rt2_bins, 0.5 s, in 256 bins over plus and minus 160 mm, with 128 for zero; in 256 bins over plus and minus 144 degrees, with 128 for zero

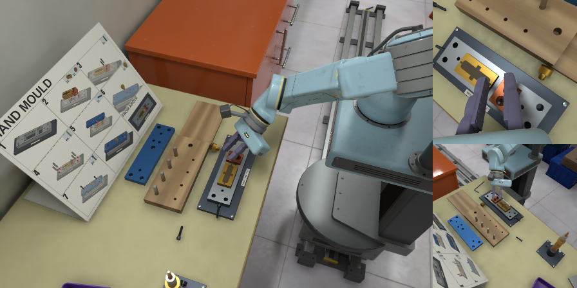R 439 328 811, 51 50 -70, 70 -71 1, 21. Camera 289 852 1520, 21 -58 -79, -95 -33 -1

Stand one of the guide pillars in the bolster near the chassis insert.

0 209 165 133 128 128 128 181
